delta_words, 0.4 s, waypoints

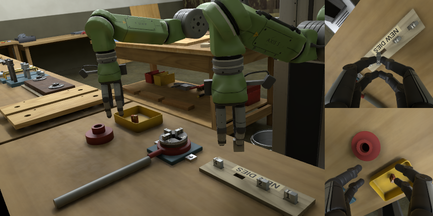R -180 304 889, 1 100 1, -10 0 100, 73, tips 18 -45 147, 18 44 147, -18 44 147, -18 -44 147. L 117 294 579, 0 100 0, -13 0 -99, 4, tips 18 9 146, 18 -11 146, -18 -5 145, -18 5 145. Base. Camera 389, -3 34 94, 99 10 0

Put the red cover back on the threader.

R left 52 down 2 near 39 tipnear 1 ccw 13 open 23t500489500i500512500m500512500r500488500 L left 26 up 9 away 30 ccw 41 close 4t500480489i500529484m500525485r500475485 B500500500
